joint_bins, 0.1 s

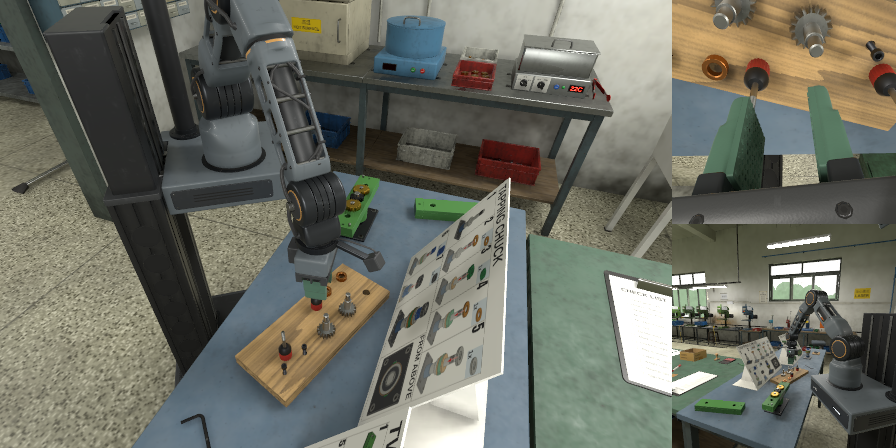R joints 75 37 105 1 37 -49, 178 -435 125, 1 0 -100, -45 -89 0, 32. Torso joints 587. Base. Camera 80 -898 645, 21 75 -63, 97 -26 1

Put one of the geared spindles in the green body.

129 133 126 128 125 132 86 128 128 128 128
